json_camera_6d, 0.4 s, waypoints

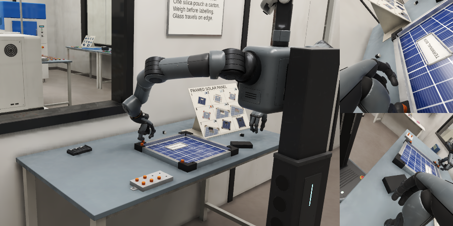R 487 90 1970, -4 97 24, -77 13 -62, 39, tips 17 19 124, 26 75 125, 6 74 125, -13 40 66. L -124 135 1833, -4 97 24, -52 18 -84, 20, tips 18 -21 108, 26 -71 109, 6 -44 74, -13 -40 66. Base. Camera 620, 4 -97 -24
{"right": {"position": [0.487, 0.090, 1.970], "rotation": [0.635, 0.213, -0.743, -0.772, 0.126, -0.623], "gripper": 0.039, "thumb": [0.017, 0.019, 0.124], "index": [0.026, 0.075, 0.125], "middle": [0.006, 0.074, 0.125], "ring": [-0.013, 0.040, 0.066]}, "left": {"position": [-0.124, 0.135, 1.833], "rotation": [0.854, 0.158, -0.496, -0.519, 0.181, -0.835], "gripper": 0.020, "thumb": [0.018, -0.021, 0.108], "index": [0.026, -0.071, 0.109], "middle": [0.006, -0.044, 0.074], "ring": [-0.013, -0.040, 0.066]}, "base": [0.000, 0.000, 0.000]}

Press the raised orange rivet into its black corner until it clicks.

{"right": {"position": [0.487, 0.090, 1.970], "rotation": [0.635, 0.213, -0.743, -0.772, 0.126, -0.623], "gripper": 0.039, "thumb": [0.017, 0.019, 0.124], "index": [0.026, 0.075, 0.125], "middle": [0.006, 0.074, 0.125], "ring": [-0.013, 0.040, 0.067]}, "left": {"position": [-0.126, 0.150, 1.835], "rotation": [0.854, 0.159, -0.496, -0.519, 0.182, -0.835], "gripper": 0.020, "thumb": [0.017, -0.020, 0.108], "index": [0.026, -0.071, 0.109], "middle": [0.006, -0.044, 0.075], "ring": [-0.013, -0.040, 0.067]}, "base": [0.000, 0.000, 0.001]}
